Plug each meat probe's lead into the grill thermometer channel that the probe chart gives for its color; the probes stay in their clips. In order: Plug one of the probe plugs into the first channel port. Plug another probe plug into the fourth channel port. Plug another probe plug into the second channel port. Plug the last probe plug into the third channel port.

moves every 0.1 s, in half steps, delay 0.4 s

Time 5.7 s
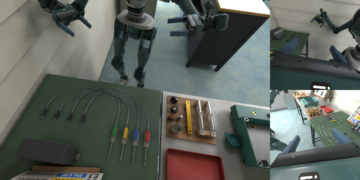C559 R440604393578538450454480413110e406629480 L545590388402518504506512599110e612621448

hold
B502502503
B508506510
B517513519
B526520528
B533526537
B538531544
B541534548
B544537551
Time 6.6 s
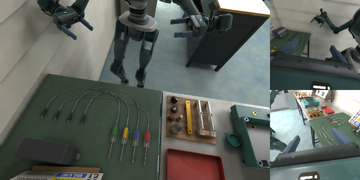C559 R447604382580538454458480411110e409629467 L552590383402518499501512599110e616621445

B545537552
B544537552
B541535549
B538531544
B533526538
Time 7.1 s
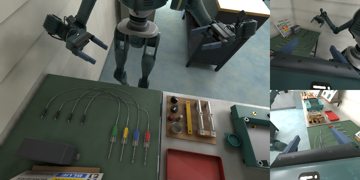C559 R476604345587538469475480405110e423629422 L579590364403518481483512598110e630621437

B526521531
B519515522
B511508512
hold
hold
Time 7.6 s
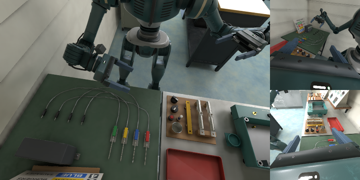C559 R506604318591538483490480402110e442629385 L605590353407518467468511594110e644621433

hold
hold
hold
hold
hold
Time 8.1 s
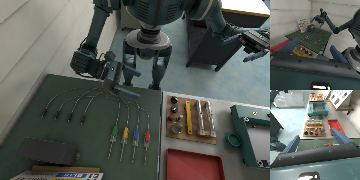C559 R510604315591538485492480402110e444629381 L608590352408518465466512593110e646621433

R496508503494498508490
R492518507485496517479
R483532512477492529500
R477546515470488539480
R471556515464484547500
R467566517458478553487
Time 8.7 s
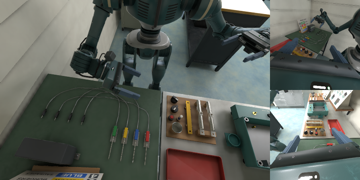C559 R510605315590541484494476403104e443628381 L608590352408518465466512593110e646621433

R462568519456476558500
R459568520454474562488
R456568521455472565500
R455568518458470567488
R455566518460470567500
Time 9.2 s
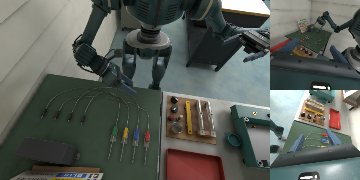C559 R503619319570568478523450417069e433625385 L608590352408518465466512593110e646621433

R455564518462468568488
R453558519465468567500
R453552519466470566489
R459556516472474557500
R467560513477480547500
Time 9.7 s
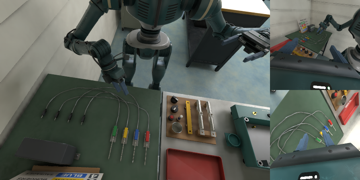C559 R491637324529587459574453452044e423621393 L608590352408518465466512593110e646621433

R475554510485486535500
R485540508490490524500
R490526506495494515500
R494516504498496508500
R497508501498498504500
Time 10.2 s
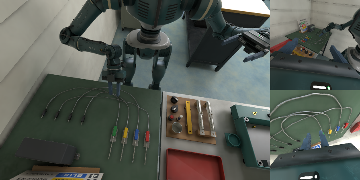C559 R480653328496580440598490481028e419620400 L608590352408518465466512593110e646621433

R500504500
hold
R500500500
hold
hold
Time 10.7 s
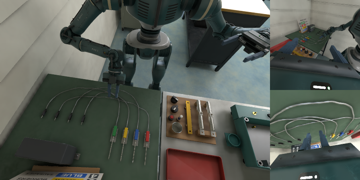C559 R478658329491576436599500486028e419621402 L608590352408518465466512593110e646621433

R488498492
R477496484
R460496473502502501500
R447494463
R433492451
R421490443e469454500
R418490440
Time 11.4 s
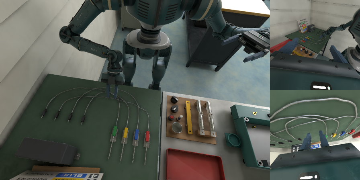C559 R475658327491577436599500485028e416618402 L608590352408518465466512593110e646621433

R422492442501502498500
R434494448
R446494456
R459496466
R470498474
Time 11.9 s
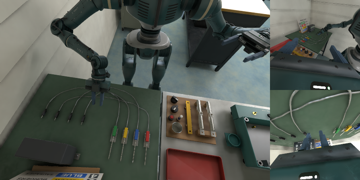C559 R456655313490577437599500484028e410608402 L608590352408518465466512593110e646621433

R484500483
R492500489
R494500495
hold
R498500499
